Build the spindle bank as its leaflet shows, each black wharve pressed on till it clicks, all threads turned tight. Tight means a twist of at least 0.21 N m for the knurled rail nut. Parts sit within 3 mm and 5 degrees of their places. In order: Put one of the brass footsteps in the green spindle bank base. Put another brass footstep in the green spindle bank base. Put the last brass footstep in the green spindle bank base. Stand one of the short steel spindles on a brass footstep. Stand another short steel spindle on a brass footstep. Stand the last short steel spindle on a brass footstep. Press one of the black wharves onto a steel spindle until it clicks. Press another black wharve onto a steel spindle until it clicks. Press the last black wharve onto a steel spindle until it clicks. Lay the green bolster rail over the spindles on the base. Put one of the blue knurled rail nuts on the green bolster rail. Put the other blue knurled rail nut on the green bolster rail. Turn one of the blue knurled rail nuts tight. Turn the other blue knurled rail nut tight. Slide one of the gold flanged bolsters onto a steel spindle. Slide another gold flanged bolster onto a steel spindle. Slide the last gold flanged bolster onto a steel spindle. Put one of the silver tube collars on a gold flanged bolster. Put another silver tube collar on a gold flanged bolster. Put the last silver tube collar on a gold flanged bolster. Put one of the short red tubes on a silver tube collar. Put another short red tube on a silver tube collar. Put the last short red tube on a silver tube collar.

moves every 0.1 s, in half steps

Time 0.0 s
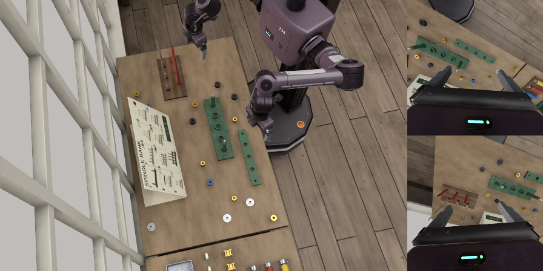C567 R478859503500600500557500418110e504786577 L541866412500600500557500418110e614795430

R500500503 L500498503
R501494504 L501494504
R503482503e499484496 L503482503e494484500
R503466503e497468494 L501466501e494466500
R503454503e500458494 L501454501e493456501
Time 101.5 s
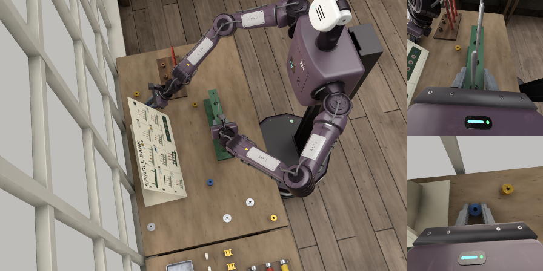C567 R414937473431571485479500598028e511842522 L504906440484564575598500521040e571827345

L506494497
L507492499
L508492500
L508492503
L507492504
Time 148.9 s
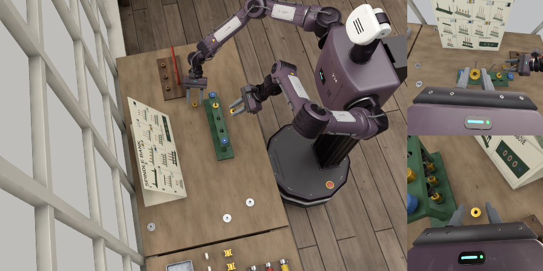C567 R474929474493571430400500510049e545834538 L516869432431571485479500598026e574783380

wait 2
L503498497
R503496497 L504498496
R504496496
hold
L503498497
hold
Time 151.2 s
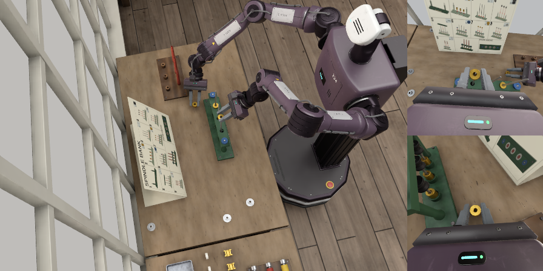C567 R474935474493570429400500510026e544838536 L503878430431570484479501598026e571787383

L507574496
L507574496e479542515
L507574496e480542517
L509572497e481544512
L509566497e483546511
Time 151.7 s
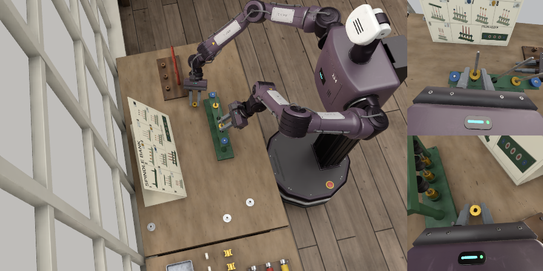C567 R474935474493570429400500510026e545838536 L504899430431570484479501598026e565799386

L506554497e489534511
L504538499
L503524497
L504514499
L503508497
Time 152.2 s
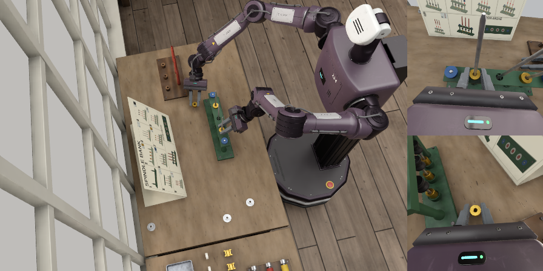C567 R474935474493570429400500510026e545838536 L505909429431570484479501598026e563805389

L503504497e497516491
Le499514487
hold
hold
R504472499501502501500 L503500497500500500520
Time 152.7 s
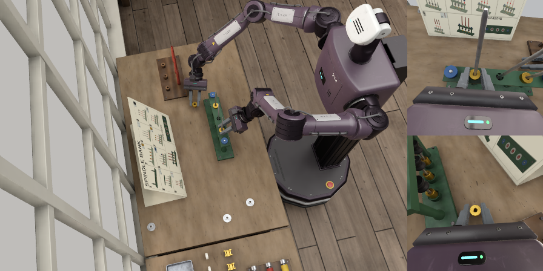C567 R474934474493570429401500510026e544838535 L505910429430570485479501598026e563807387

R506444497501506501500
R509418494500514500500
R516406490501522499500
R519398488503526500500
R521400488503526500500
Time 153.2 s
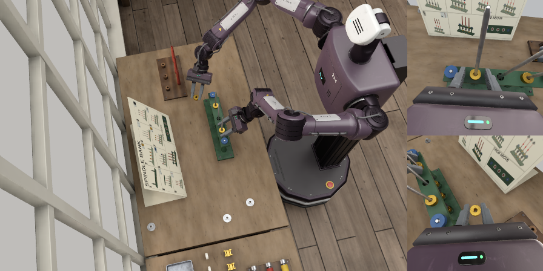C567 R477911472480572433404499528026e550823549 L505910429431570485479501598046e563807387

R524400488501528499500 L503498500
R526402489501528499500 L506498500
R528404489501528499500 L527494505
R530406488501530499500 L551490503
R534406486500532500500 L563496473500500500500
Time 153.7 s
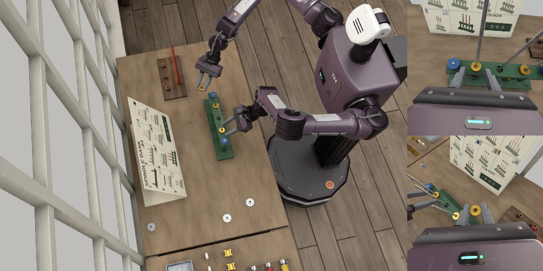C567 R484885469463573442416500554026e561814561 L512909430431570485479501598046e563807387

R540408486500534500500e522472514 L560508436501500499494
R544416482499534501500 L548514412e521506410
R550426477499534501500 L537514400500500497500e534526377
R558446465497534503500 L524512396e553530365
R566468456497532503500 L513510396e568528369
